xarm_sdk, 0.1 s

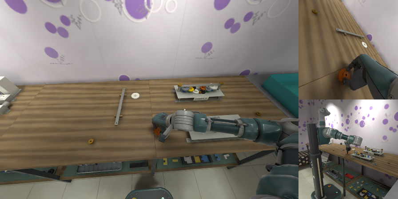R 415 -79 23, 0 0 -100, 78 63 0, 13, tips 15 27 124, 15 65 126, 7 44 63, -10 42 57, -22 41 51. Base. Camera 131 -10 590, 67 -5 -74, -7 -100 0
arm.set_servo_cartesian([415.2, -79.1, 22.7, 179.9, 0.0, 129.2])
arm.set_gripper_position(112)
arm.move_thumb(15.2, 26.9, 124.3)
arm.move_index(15.3, 64.8, 125.7)
arm.move_middle(6.6, 44.2, 63.3)
arm.move_ring(-10.3, 41.5, 56.5)
arm.move_little(-22.2, 41.1, 51.2)
base.move(0.0, 0.0, 0.0)

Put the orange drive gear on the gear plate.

arm.set_servo_cartesian([415.2, -79.2, 21.8, 179.9, 0.0, 129.2])
arm.set_gripper_position(0)
arm.move_thumb(16.1, 37.9, 121.7)
arm.move_index(17.2, 51.7, 122.0)
arm.move_middle(6.5, 45.0, 62.6)
arm.move_ring(-10.4, 41.5, 56.6)
arm.move_little(-21.7, 42.3, 51.0)
base.move(0.0, -0.2, 0.0)
